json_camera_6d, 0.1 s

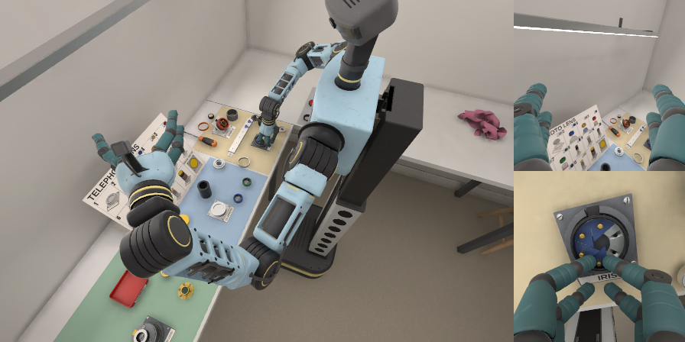R 53 -144 1191, 0 56 83, 56 -69 46, 6, tips 19 -11 129, 19 11 129, -19 13 131, -19 -13 131. L -211 -66 447, -37 -73 58, 93 -34 16, 112, tips 19 66 131, 19 -66 131, -19 -66 131, -19 66 131. Base. Camera 937, 0 -56 -83
{"right": {"position": [0.053, -0.144, 1.191], "rotation": [-0.828, -0.463, 0.315, 0.560, -0.687, 0.463], "gripper": 0.006, "thumb": [0.019, -0.011, 0.129], "index": [0.019, 0.011, 0.129], "middle": [-0.019, 0.013, 0.131], "ring": [-0.019, -0.013, 0.131]}, "left": {"position": [-0.211, -0.066, 0.447], "rotation": [-0.083, -0.592, -0.802, 0.925, -0.345, 0.158], "gripper": 0.112, "thumb": [0.019, 0.066, 0.131], "index": [0.019, -0.066, 0.131], "middle": [-0.019, -0.066, 0.131], "ring": [-0.019, 0.066, 0.131]}, "base": [0.000, 0.000, 0.000]}

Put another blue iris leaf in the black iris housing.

{"right": {"position": [0.053, -0.144, 1.190], "rotation": [-0.829, -0.462, 0.316, 0.560, -0.687, 0.463], "gripper": 0.022, "thumb": [0.019, -0.018, 0.131], "index": [0.019, 0.019, 0.131], "middle": [-0.019, 0.014, 0.131], "ring": [-0.019, -0.014, 0.131]}, "left": {"position": [-0.210, -0.065, 0.447], "rotation": [-0.082, -0.592, -0.802, 0.925, -0.344, 0.160], "gripper": 0.112, "thumb": [0.019, 0.066, 0.131], "index": [0.019, -0.066, 0.131], "middle": [-0.019, -0.066, 0.131], "ring": [-0.019, 0.066, 0.131]}, "base": [0.000, 0.000, 0.000]}
